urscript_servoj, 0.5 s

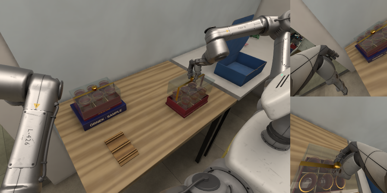R joints 130 82 -107 127 -94 80 -87, 483 -251 194, -1 1 -100, 90 -44 -1, 20, tips 15 29 134, 26 63 136, 7 67 135, -11 47 60. L joints 61 85 -26 105 82 -88 35, 623 461 275, 0 0 -100, -100 0 0, 104, tips 9 10 133, 25 -112 135, 6 -113 135, -11 -113 131. Torso joints 597. Base. Camera 99 445 700, 56 -50 -66, -66 -75 2
servoj([2.2633, 1.4256, -1.8713, 2.2119, -1.6443, 1.4005, -1.5100]) # right
rq_move(207) # right
set_thumb([0.015, 0.029, 0.134]) # right
set_index([0.026, 0.063, 0.136]) # right
set_middle([0.007, 0.067, 0.135]) # right
set_ring([-0.011, 0.047, 0.060]) # right
servoj([1.0621, 1.4860, -0.4614, 1.8411, 1.4355, -1.5301, 0.6074]) # left
rq_move(0) # left
set_thumb([0.009, 0.010, 0.133]) # left
set_index([0.025, -0.112, 0.135]) # left
set_middle([0.006, -0.113, 0.135]) # left
set_ring([-0.011, -0.113, 0.131]) # left
set_torso([0.597])
set_base([0.000, 0.000, 0.0000])

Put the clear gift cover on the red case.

servoj([2.2050, 1.4048, -1.8827, 2.2515, -1.7105, 1.3735, -1.4346]) # right
rq_move(243) # right
set_thumb([0.016, 0.049, 0.128]) # right
set_index([0.024, 0.054, 0.132]) # right
set_middle([0.006, 0.056, 0.131]) # right
set_ring([-0.011, 0.046, 0.060]) # right
set_base([0.000, 0.000, 0.0004])
